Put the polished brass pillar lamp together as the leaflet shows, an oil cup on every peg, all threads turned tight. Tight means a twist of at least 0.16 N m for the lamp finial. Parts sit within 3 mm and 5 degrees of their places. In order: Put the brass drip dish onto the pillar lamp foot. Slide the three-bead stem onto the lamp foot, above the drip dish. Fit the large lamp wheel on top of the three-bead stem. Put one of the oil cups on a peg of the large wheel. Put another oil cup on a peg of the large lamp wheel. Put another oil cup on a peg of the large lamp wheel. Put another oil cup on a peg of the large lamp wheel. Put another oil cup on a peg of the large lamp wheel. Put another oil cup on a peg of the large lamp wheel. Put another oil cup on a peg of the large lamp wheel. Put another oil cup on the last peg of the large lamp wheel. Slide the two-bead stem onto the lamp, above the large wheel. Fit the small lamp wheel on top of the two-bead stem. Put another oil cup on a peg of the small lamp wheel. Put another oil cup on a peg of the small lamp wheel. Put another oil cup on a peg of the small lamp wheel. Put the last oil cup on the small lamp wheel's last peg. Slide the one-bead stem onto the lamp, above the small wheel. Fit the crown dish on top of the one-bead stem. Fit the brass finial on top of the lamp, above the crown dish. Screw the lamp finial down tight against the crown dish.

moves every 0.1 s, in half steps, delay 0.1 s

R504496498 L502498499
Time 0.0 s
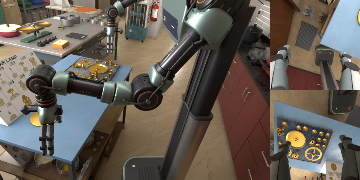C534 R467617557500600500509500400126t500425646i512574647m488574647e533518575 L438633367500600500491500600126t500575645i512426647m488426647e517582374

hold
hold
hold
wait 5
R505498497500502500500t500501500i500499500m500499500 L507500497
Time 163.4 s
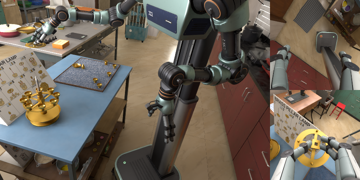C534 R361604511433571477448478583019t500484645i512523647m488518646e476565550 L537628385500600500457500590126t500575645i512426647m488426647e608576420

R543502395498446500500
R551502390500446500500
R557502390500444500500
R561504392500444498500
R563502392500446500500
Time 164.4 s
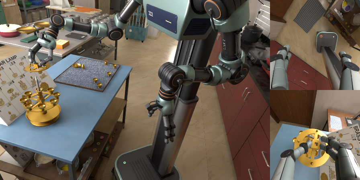C534 R390610455478570432403478508019t500484644i512523647m488518646e476578524 L537629384500600500457500590126t500575645i512426647m488426647e608576420

hold
R502496502500500500500
hold
hold
R503500484502502504500
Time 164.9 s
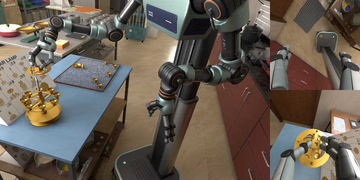C534 R390611454480570432403478506019t500484644i512523647m488518646e476578523 L537628385500600500457500590126t500575645i512426647m488426647e608576420

R504502468502502506500
R503502462502502506500
R504502466503502508500
R502508474502502506500
R503514484502502504500
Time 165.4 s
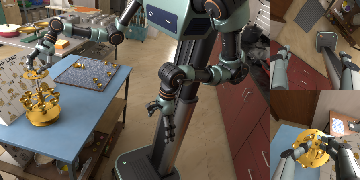C534 R390613446475571434404473508019t500484644i512523647m488518646e478581515 L537629384500600500457500590126t500575645i512426647m488426647e608576420

R503518492
R504520498
R502520502
R502524502
R504538500
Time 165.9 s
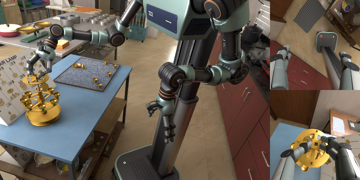C534 R390619445474571434404472508019t500484644i512523647m488518646e479582513 L537628384500600500457500590126t500575645i512426647m488426647e608576420

R504552500
R504558500
R502552502
R502536502
R502518500
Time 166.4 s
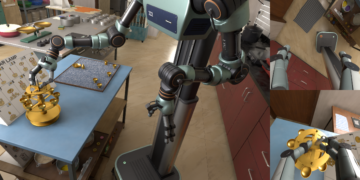C534 R390634445474571434404472508019t500484644i512523647m488518646e480582510 L537628384500600500457500590126t500575645i512426647m488426647e608576420

hold
hold
hold
hold
R502498502t500499501m500490497
Rt500501500m500499500
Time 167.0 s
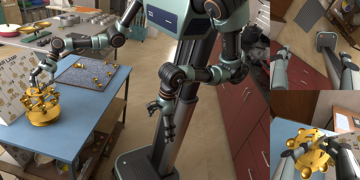C534 R390635445474571434404472508019t500484645i512523647m488518646e480582510 L537628384500600500457500590126t500575645i512426647m488426647e608576420

Rt500499500i500502500m500502500
Rt500499499i500503500m500503500
Rt500498499i500505500m500504500
Rt500490500i500508500m500508500
Rt500488500i500507500m500510500
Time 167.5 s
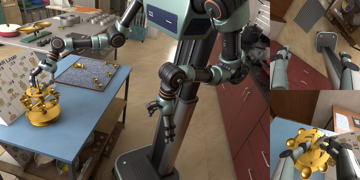C534 R390635445474571434404472508027t500480645i512527647m488522646e480582510 L537628384500600500457500590126t500575645i512426647m488426647e608576420

Rt500490500i500503499
hold
Rt500497500i500499500
R505484508
R506460524t500498501
